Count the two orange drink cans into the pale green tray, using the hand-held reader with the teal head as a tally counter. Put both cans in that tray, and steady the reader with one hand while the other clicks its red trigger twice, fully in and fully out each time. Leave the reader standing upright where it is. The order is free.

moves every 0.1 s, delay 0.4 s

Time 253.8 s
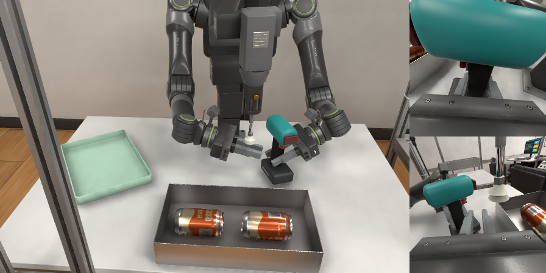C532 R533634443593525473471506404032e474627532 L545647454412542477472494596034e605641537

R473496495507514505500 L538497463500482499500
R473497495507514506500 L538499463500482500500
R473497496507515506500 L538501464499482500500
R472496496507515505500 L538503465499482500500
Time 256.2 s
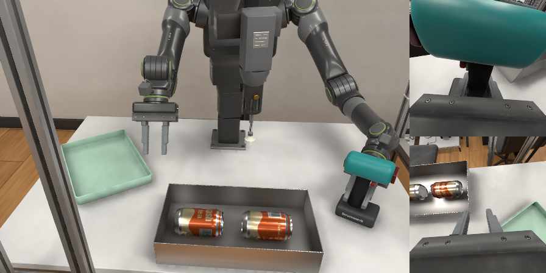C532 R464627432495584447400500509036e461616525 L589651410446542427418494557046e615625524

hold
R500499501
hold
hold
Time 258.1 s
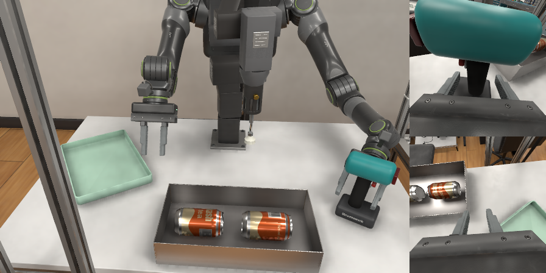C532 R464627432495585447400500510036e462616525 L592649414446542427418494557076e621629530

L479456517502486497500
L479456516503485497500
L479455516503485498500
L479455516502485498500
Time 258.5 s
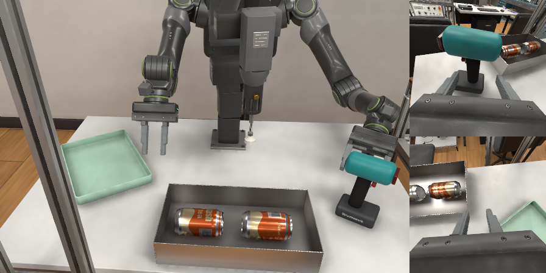C532 R464627432495585447400500510036e462616525 L594635426455545423413495549080e626634538

L479456516502485497500
L481462514503487498500
L485471510502491498500
L491482506501495499500
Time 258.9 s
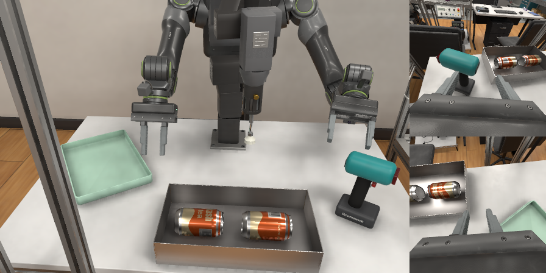C532 R464627432495585447400500510036e462616525 L585616433475550417404497527080e615634533

L496492504
L499498502500499500500
hold
hold
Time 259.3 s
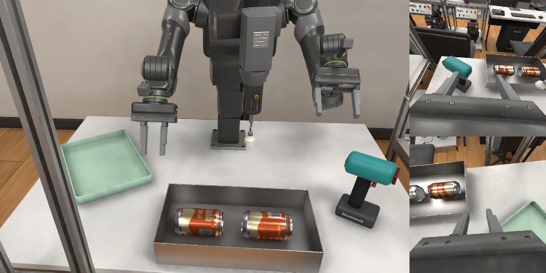C532 R464627432495585447400500510036e462616525 L578602438491553415401499510080e602630525

R500501501e500500498 L500501501e500501498
R500508501e500506498 L500508501e500508498
R500515501e500514498 L500516501e499515499
R500519501e500517498 L500519501e499519499
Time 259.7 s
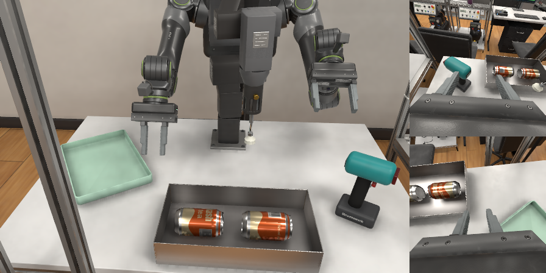C532 R464627432495585447400500510036e462616525 L578601439492553415400499509080e601630525

R500516501e500515498 L500516501e499516498
R500509502e500509498 L500509501e500509498
hold
hold
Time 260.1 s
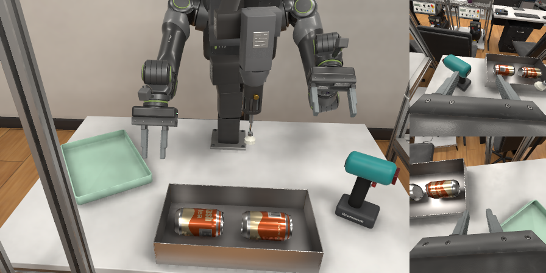C532 R464632432495585447400500510036e462622525 L578606439492553416400499509080e601636525

hold
hold
hold
R506505495500500500494
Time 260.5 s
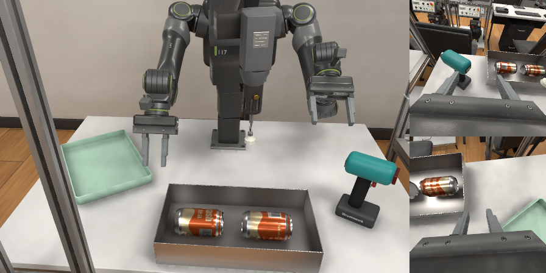C532 R464636432495585447400500510036e462625525 L578610439492553415400499509080e601639525

R513510489
R518515484500499500500
R519518481
R514519483
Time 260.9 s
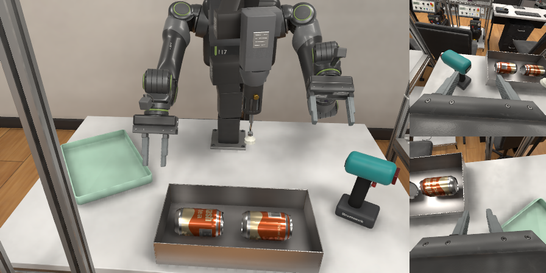C532 R464636431495585447400500510036e463624525 L578610439492553415400499509080e601639525

R507519488
R502520491
R499520492
R499518493
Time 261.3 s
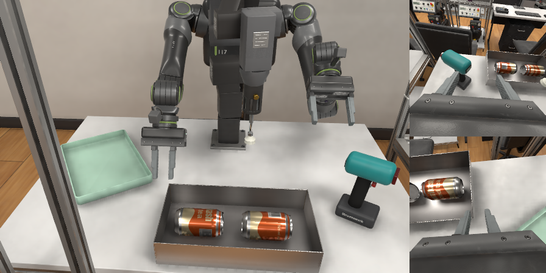C532 R472644423495585448400500509030e469620522 L578610439492553415400499509080e601639525

R499515494
R500508498
hold
hold
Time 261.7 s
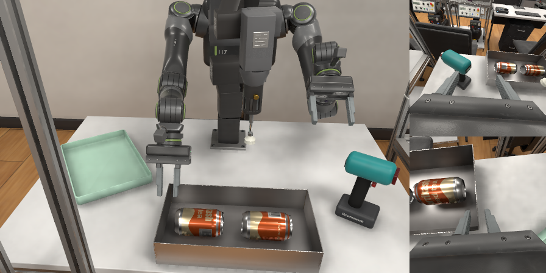C532 R472653418495585447400500509030e471617520 L578610439492553415400499509080e601639525

R499499502500500500470
hold
hold
hold
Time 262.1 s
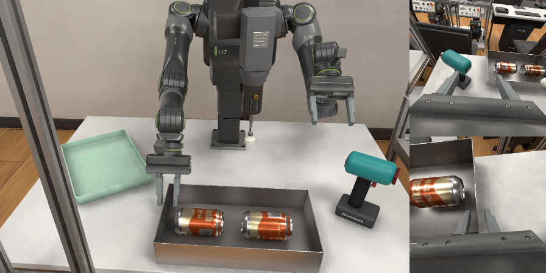C532 R473657417495585447400500509030e471616519 L578610439492553415400499509080e601639525

hold
hold
hold
hold
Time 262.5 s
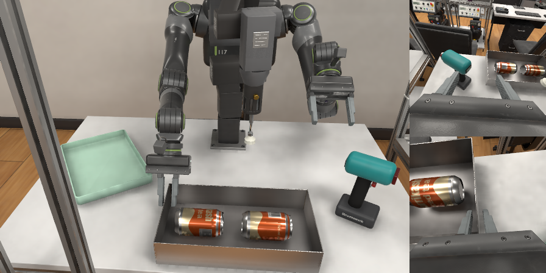C532 R472657417495585447400500509008e471615519 L578610439492553415400499509080e601639525

hold
hold
R500498503
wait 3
R498498510500498500500
R497498518500497500500
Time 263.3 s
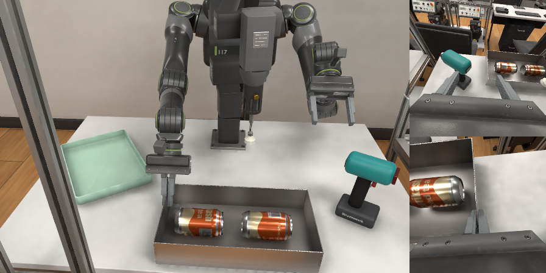C532 R472657417495585447400500509003e471616519 L578610439492553415400499509080e601639525

R496497522500495500500
R497497522500493500500
R497497522500493499500
R498498522500492499500
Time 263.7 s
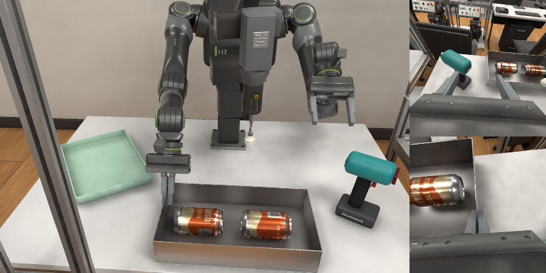C532 R472657420496585447400500508003e470621522 L578610438492553416400499509080e601639525

R499498522500492498500
R499498521500493498500
R498498521501492498500
R498498522501491498500
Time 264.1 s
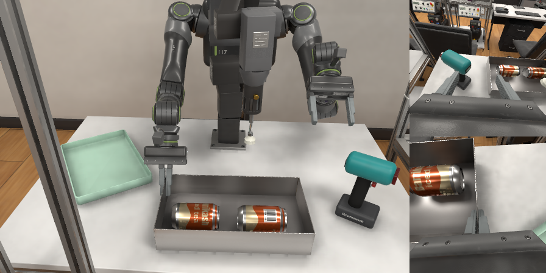C532 R470657429498585447400499501004e466631529 L578610439492553415400499509080e601639525

R498498523501492498500
R499498523501492498500
R499498522501492497500
R499498521501492497500
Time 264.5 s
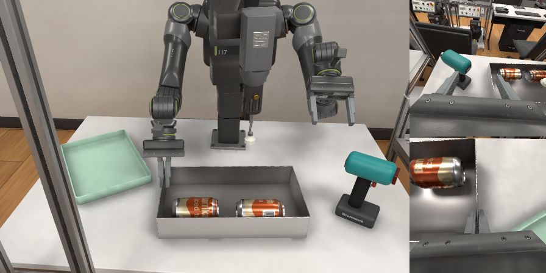C532 R469657437501585447400498494004e464638535 L578610439492553415400499509080e601639525

R499498519501492498500
R500498516501493498500
R501498510
R500498504501497499527
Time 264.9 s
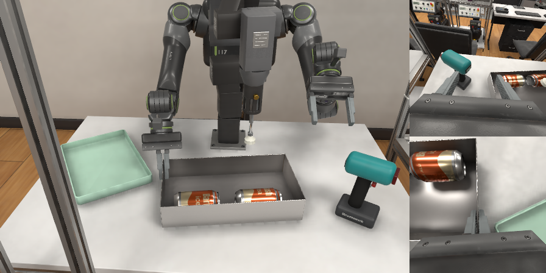C532 R467657446505585447401498487005e460644541 L578610439492553415400499509080e601639525

hold
R500498501
hold
hold
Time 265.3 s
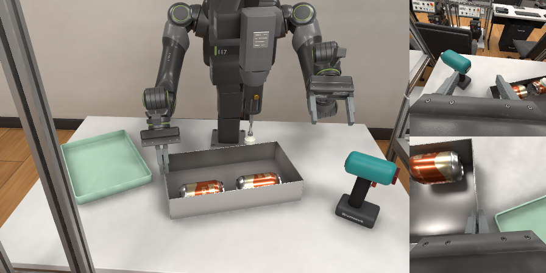C532 R467657450510585448402500481003e458645543 L578610439492553415400499509080e601639525

hold
hold
hold
hold
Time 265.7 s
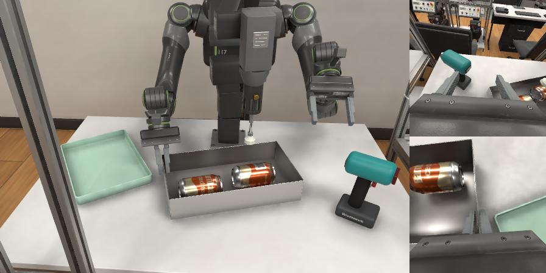C532 R467656450510585448402500481024e458645543 L578610439492553415400499509080e601639525

hold
hold
hold
R500500500
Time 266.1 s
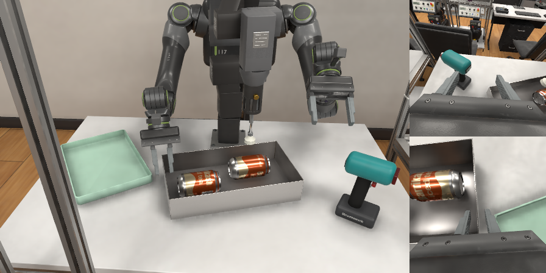C532 R467656450510585448402500481031e458645543 L578610439492553415400499509080e601639525

hold
hold
hold
hold
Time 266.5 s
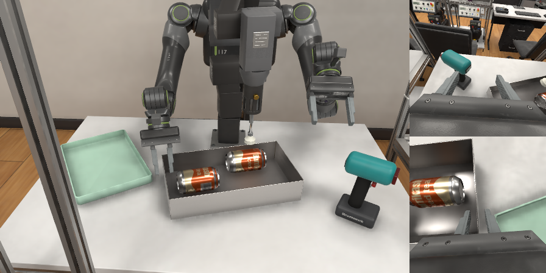C532 R467657450510585448402500481031e458645543 L578610439492553415400499509080e601639525

hold
hold
hold
hold
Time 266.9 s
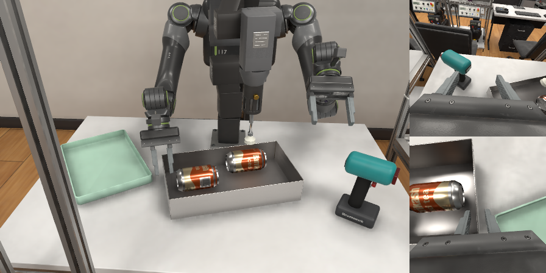C532 R467657450510585448402500481031e458645543 L578610439492553415400499509080e601639525

hold
hold
R500499501500500500470
hold
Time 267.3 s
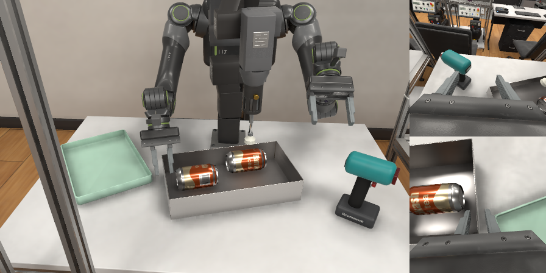C532 R467657450510585448402500481031e458645543 L578610439492553415400499509080e601639525

hold
hold
hold
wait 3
R501499500
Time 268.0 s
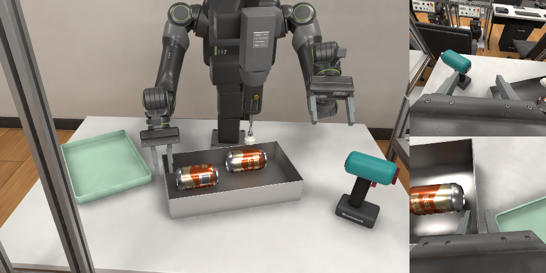C532 R467657450510585449402500481014e458645543 L578610439492553415400499509080e601639525

R502499494
R503499487
R504499484
R504499484
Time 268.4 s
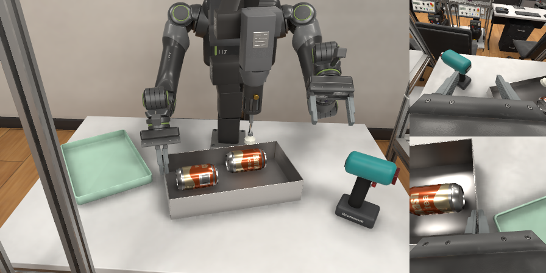C532 R467657450510585448402500481003e458645543 L578610439492553415400499509080e601639525

R503499485
R502499488
R500499500
R497499511
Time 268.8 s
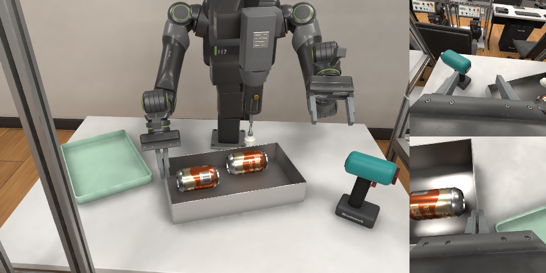C532 R469657443512585449402501479003e459641538 L578610439492553415400499509080e601639525

R496499517
R497499518
R497499518
R498499516
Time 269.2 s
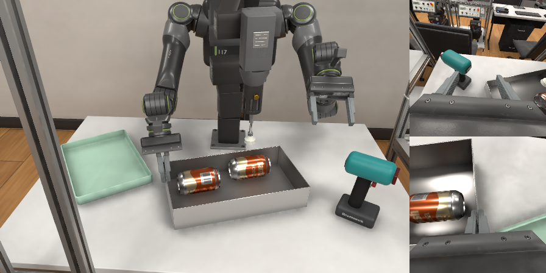C532 R469657442511585448402500480003e460640537 L578610438492553415400499509080e601639525

R499499510
hold
hold
R500499502500499500527
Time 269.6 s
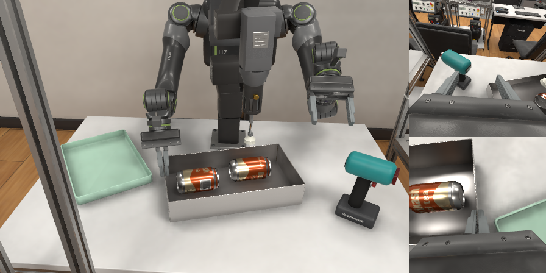C532 R468657449509585448402500482003e458645542 L578610439492553415400499509080e601639525

hold
hold
hold
hold
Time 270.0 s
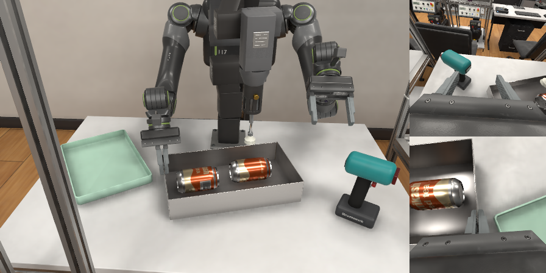C532 R467657450509585448402500482003e458645543 L578610439492553415400499509080e601639525

hold
hold
L500499501
R500496501
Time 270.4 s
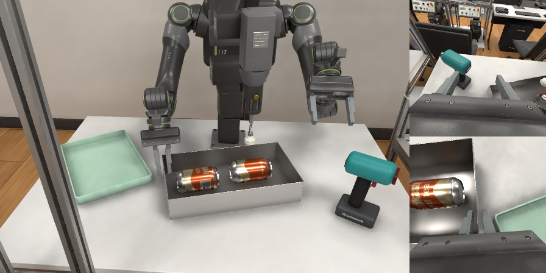C532 R467657450510585448402500482030e458645543 L578610439492553415400499509080e601639525

R500486503
R499475506500499500540
R499467507500498500540
R501466506500496501540
R505477503501490503540
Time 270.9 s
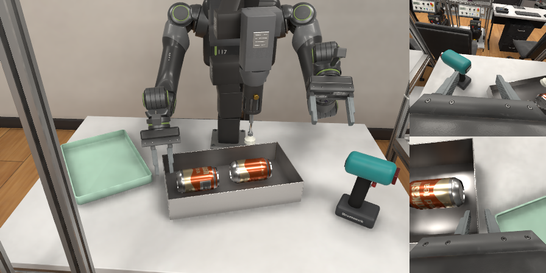C532 R467655450510585449402500481030e458644542 L578610439492553415400499509080e601639525

R507490500502486505540
R509496498503484505500
R509497497503483505500
R509498498502483505500
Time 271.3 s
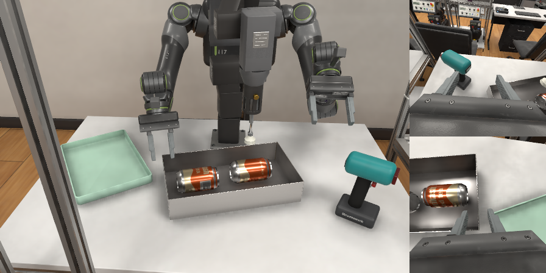C532 R468642452511585449403499476057e455639538 L578610439492553415400499509080e601639525

R509497498502483505500
R508497498502483505500
R508497498502483506500
R508498498502483506500
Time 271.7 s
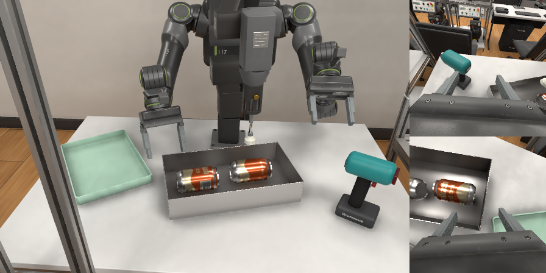C532 R471641451517588456412493452090e456635533 L578610439492553415400499509080e601639525

R509498498502483505500
R509498498502483505500
R508498498502484505500
R508499498502484506500
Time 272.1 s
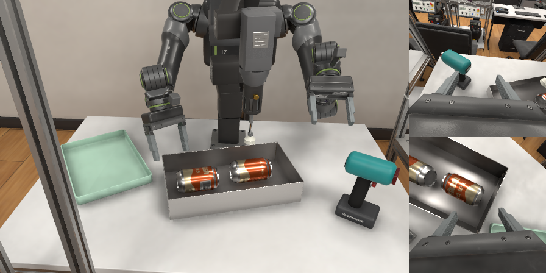C532 R475640449520591464429488431090e459630529 L578610439492553415400499509080e601639525

R508500498502483506500
R509500497502483505500
R509500497502483505500
R509501498502484506500
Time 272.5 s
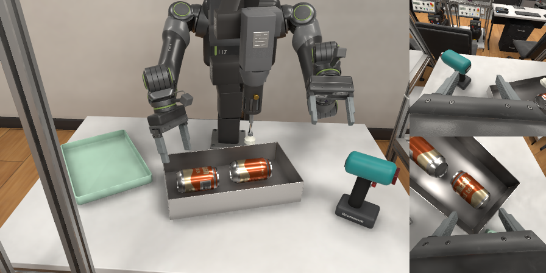C532 R479640448521594473450486414090e462625525 L578610439492553415400499509080e601639525

R509501498502484506500
R509501497502483505500
R508501497502483505500
R508501497502484505500
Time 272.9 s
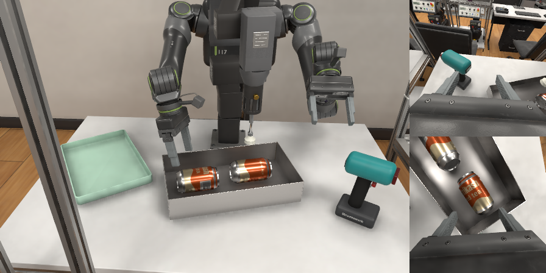C532 R483640446519596481476486404090e467619522 L578610439492553415400499509080e601639525

R508500498502485505500
R506500499501488504500
R503500500501492503500
hold
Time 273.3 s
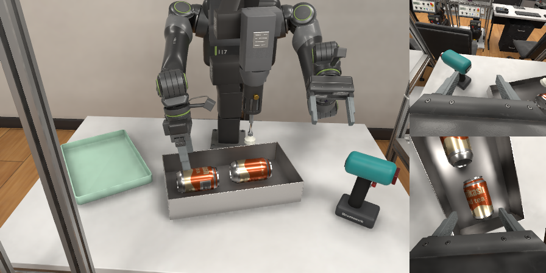C532 R487641444514598489503489401090e472613518 L578610439492553415400499509080e601639525

R500499501
hold
hold
R502507501
